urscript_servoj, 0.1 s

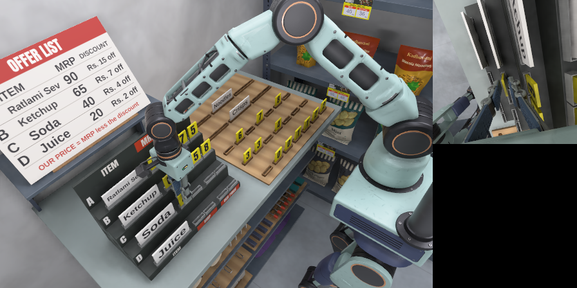R joints -23 43 25 88 -21 54 -37, 453 354 124, -1 0 -100, 100 1 -1, 20. Torso joints 432. Base. Camera -25 639 847, 52 -48 -70, -75 -66 -10
servoj([-0.4015, 0.7525, 0.4327, 1.5417, -0.3596, 0.9361, -0.6372])
rq_move(218)
set_torso([0.432])
set_base([0.000, 0.000, 0.0000])

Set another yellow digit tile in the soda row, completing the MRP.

sync()
